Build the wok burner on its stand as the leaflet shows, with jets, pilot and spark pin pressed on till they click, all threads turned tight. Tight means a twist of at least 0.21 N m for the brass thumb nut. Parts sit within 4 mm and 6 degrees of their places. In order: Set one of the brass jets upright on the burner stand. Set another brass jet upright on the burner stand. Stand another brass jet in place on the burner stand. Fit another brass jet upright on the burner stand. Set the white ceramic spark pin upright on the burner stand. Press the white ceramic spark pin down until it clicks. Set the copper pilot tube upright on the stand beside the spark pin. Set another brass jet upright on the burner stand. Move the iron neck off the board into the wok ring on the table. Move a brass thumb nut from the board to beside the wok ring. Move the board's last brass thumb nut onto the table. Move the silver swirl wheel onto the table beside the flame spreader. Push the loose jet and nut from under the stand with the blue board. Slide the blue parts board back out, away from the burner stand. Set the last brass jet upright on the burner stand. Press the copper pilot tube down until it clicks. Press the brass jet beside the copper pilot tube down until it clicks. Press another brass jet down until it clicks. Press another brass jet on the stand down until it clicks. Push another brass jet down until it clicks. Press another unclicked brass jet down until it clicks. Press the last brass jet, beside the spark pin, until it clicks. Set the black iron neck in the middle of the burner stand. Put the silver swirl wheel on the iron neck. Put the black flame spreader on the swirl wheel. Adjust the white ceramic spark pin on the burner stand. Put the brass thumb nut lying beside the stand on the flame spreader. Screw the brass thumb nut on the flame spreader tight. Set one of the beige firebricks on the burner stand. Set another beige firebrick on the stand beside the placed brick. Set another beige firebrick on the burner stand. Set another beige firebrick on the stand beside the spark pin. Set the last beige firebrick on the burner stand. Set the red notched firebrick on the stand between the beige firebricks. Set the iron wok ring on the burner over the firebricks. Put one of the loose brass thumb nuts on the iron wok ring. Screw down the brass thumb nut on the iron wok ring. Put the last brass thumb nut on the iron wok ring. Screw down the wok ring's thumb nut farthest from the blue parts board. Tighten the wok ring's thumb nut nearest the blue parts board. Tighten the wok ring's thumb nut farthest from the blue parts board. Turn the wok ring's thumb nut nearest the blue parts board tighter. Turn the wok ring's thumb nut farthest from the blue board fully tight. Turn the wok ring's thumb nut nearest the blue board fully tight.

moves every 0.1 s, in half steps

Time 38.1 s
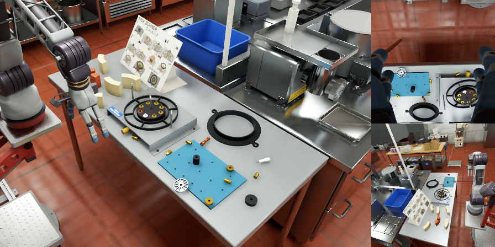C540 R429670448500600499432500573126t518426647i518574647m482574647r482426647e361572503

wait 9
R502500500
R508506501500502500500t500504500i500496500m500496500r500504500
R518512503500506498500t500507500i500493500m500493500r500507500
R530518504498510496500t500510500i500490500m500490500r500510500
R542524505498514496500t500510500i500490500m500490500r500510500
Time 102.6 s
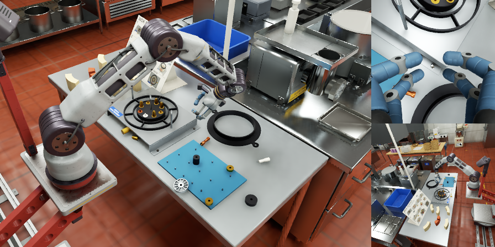C540 R523719531448582526520482596026t518479631i518521630m482523646r482477646e487613483

R598500433495490458500
R597498431493490458500
R598500433491490459500
R598500433491490459500
R598500433491490459500
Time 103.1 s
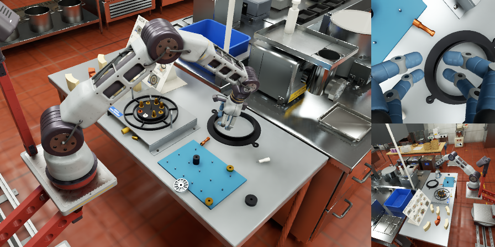C540 R550719513480596517504483598026t518479631i518521630m482523646r482477646e488610474

R597500431489488459500
R598500433489488459500
R598502433487488459500
R596506433487490459500
R586526440487490463500
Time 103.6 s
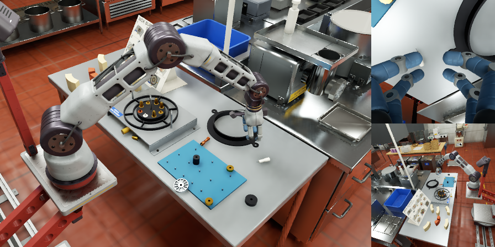C540 R577720494515599507490494599026t518479631i518521630m482523646r482477646e490610468

R573552449490492471500
R544582473493496482500
R517596491
R506582502
R504552502
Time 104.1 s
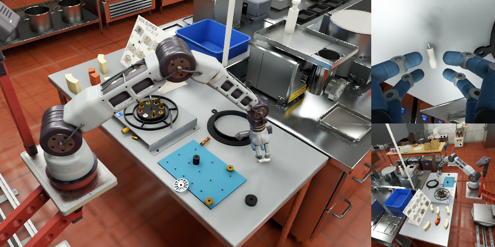C540 R587739489525597504486500599026t518479631i518521630m482523646r482477646e498621468

R504522502
hold
hold
R498500500
Rm500498500r500502500
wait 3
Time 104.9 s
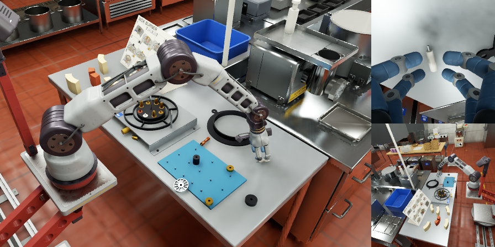C540 R587741489526597504486500599026t518479631i518521630m482521646r482479646e499623468

hold
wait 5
R498508496500494498500
R498516494500488498500
R497526492500484500500
R497534492500482500500
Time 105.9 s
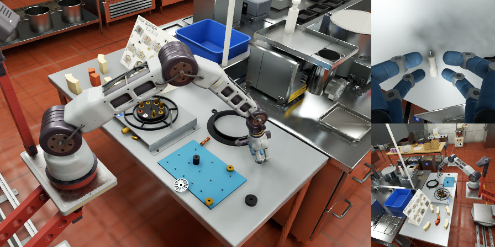C540 R586745488526596506477500597026t518479631i518521630m482521646r482479646e500624467

R500532494500488500500
R502524500
R502512502
R502504500
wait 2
R500504500r500499501
Rr500498501
R500506500
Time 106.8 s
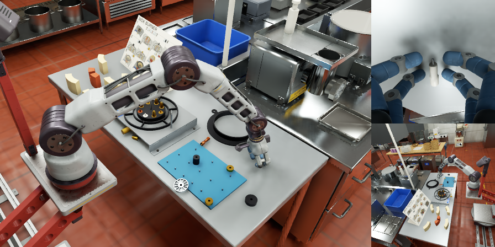C540 R587749488526596507474500597026t518479631i518521630m482521646r482479646e501627467

Rm500500501r500497501
hold
Rm500501501r500496501
R500504500
R500502500
R500498500
hold
Rr500502500
Rm500500499
hold
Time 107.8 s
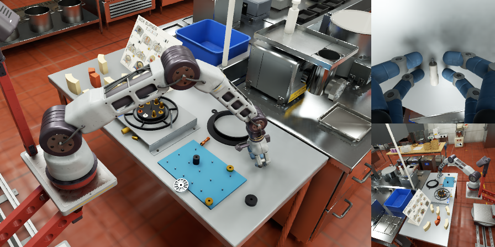C540 R587749488526596507474500597025t518479631i518521630m482521647r482478647e501627467

Rm500495500r500505500
Rr500505500
Rr500506500
Rm500494499r500506499
Rm500494499r500506499
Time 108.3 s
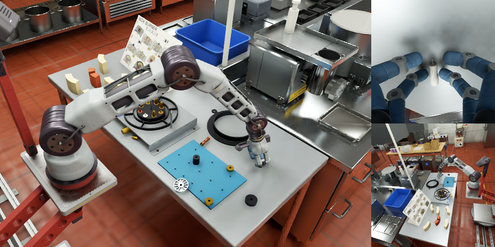C540 R587749488525596507474500597025t518479631i518521630m482515647r482485647e501627467

Rm500494499r500507499
Rm500494499r500506499
Rm500494498r500507498
Rm500493498
Rm500494498
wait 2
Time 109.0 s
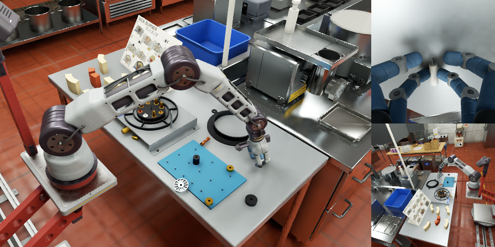C540 R587749488526596507474500597026t518479631i518521630m482512647r482488647e501627467

R496484498
R492464499
R492432497
R492410499
R496384498
